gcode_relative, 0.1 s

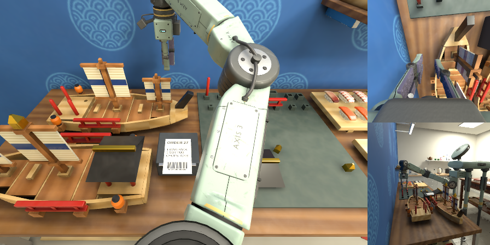R 830 60 188, 0 1 -100, -100 8 0, 28. Base. Head 0 46. Camera 236 0 490, 70 0 -72, 0 -100 0

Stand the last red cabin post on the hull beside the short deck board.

G91 G1 X3.2 Y-26.0 Z-4.0 A-0.4 B-0.3 C-3.7 S27.6
